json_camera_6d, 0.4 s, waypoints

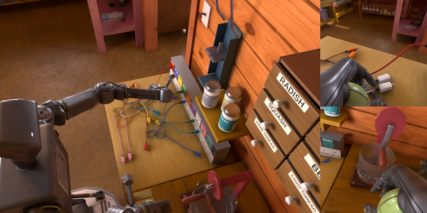R -6 330 852, -3 28 96, 100 -4 4, 12, tips 15 28 124, 15 66 125, 7 44 74, -10 40 66, -22 40 59. L -2 -88 1476, 28 11 95, 86 41 -31, 12, tips 15 -28 124, 15 -66 125, 6 -44 74, -10 -40 66, -22 -39 59. Base. Camera 1125, 1 -62 -78
{"right": {"position": [-0.006, 0.330, 0.852], "rotation": [-0.048, -0.959, 0.279, 0.998, -0.037, 0.043], "gripper": 0.012, "thumb": [0.015, 0.028, 0.124], "index": [0.015, 0.066, 0.125], "middle": [0.007, 0.044, 0.074], "ring": [-0.010, 0.040, 0.066], "little": [-0.022, 0.040, 0.059]}, "left": {"position": [-0.002, -0.088, 1.476], "rotation": [0.421, -0.907, -0.017, 0.861, 0.406, -0.306], "gripper": 0.012, "thumb": [0.015, -0.028, 0.124], "index": [0.015, -0.066, 0.125], "middle": [0.006, -0.044, 0.074], "ring": [-0.010, -0.040, 0.066], "little": [-0.022, -0.039, 0.059]}, "base": [0.000, 0.000, 0.000]}

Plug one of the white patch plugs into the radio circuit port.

{"right": {"position": [-0.006, 0.330, 0.852], "rotation": [-0.048, -0.959, 0.279, 0.998, -0.038, 0.043], "gripper": 0.013, "thumb": [0.014, 0.027, 0.124], "index": [0.014, 0.067, 0.125], "middle": [0.007, 0.043, 0.073], "ring": [-0.010, 0.040, 0.066], "little": [-0.022, 0.040, 0.059]}, "left": {"position": [0.001, -0.091, 1.487], "rotation": [0.422, -0.907, -0.017, 0.861, 0.406, -0.306], "gripper": 0.011, "thumb": [0.015, -0.028, 0.124], "index": [0.015, -0.066, 0.125], "middle": [0.006, -0.043, 0.073], "ring": [-0.010, -0.040, 0.066], "little": [-0.021, -0.039, 0.059]}, "base": [0.000, 0.001, 0.000]}
